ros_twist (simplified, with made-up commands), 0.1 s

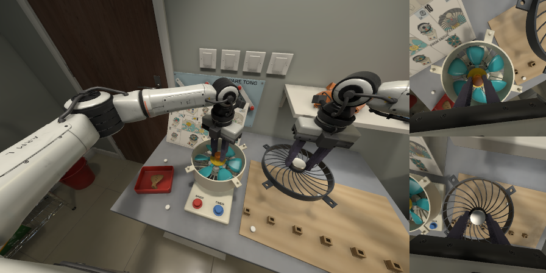R 482 -245 208, 0 0 -100, -11 -99 0, 51. L 502 24 170, 0 0 -100, -51 -86 0, 29. Base. Head 10 42. Camera 152 15 586, 73 13 -67, 18 -98 0

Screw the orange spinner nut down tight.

right_twist: {linear: {x: 0.000, y: 0.000, z: 0.000}, angular: {x: 0.00, y: 0.00, z: 0.00}}
right_gripper: {position: 0.041}
left_twist: {linear: {x: 0.000, y: 0.000, z: 0.000}, angular: {x: 0.00, y: 0.00, z: 0.00}}
left_gripper: {position: 0.044}
cmd_vel: {linear: {x: 0.000, y: 0.000}, angular: {z: 0.00}}
head: {pan: 0.00, tilt: 0.00}
